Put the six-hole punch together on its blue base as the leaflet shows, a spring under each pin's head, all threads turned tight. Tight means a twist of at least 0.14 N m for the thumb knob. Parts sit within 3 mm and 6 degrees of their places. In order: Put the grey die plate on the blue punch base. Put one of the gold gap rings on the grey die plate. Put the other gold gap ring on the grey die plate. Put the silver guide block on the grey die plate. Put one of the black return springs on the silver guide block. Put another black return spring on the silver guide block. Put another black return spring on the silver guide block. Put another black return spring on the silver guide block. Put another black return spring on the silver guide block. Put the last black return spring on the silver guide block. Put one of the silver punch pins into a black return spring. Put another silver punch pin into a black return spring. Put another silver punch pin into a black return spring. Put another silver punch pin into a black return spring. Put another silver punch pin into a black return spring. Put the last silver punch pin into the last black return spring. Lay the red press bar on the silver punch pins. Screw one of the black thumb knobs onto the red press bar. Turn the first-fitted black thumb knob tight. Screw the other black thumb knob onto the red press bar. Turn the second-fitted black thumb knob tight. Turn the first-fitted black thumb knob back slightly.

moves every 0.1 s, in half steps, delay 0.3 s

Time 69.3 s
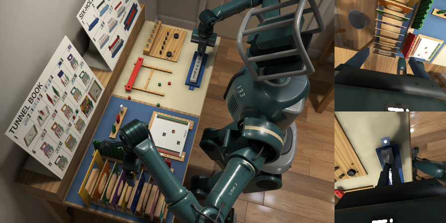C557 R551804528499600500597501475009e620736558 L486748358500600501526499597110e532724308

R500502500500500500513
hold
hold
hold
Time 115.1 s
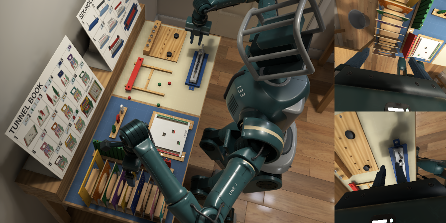C557 R542791536500600500597500475026e614735559 L486748358500600501526499597110e532724308

R419502567500500503500
R419500569
R420500568
R420502568e417492478
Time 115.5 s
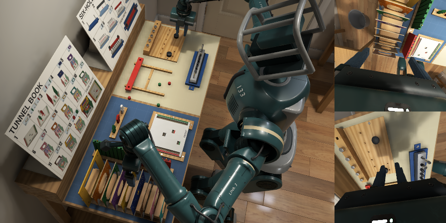C557 R525791550501600500597499475026e600734559 L486748358500600501526499597110e532724308

R421510566
R424520563
R442542549
R467564528
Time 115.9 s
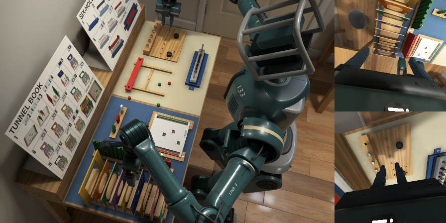C557 R508791564500600499597499475026e583733556 L486748358500600501526499597110e532724308

R491570513
R498556506
R499532502
R500514500
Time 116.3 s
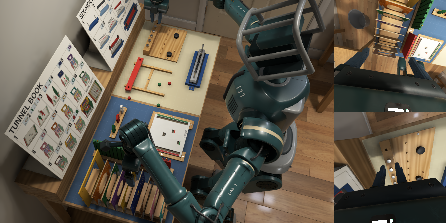C557 R496799574500600499597499475026e567737550 L486748358500600501526499597110e532724308

hold
hold
hold
hold
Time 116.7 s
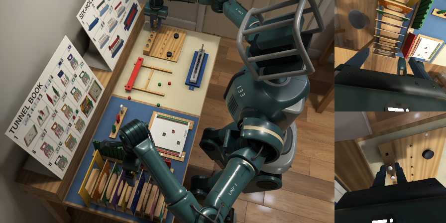C557 R496807574500600500597500475026e566740549 L486748358500600501526499597110e532724308

R500500500500500500474
hold
hold
hold
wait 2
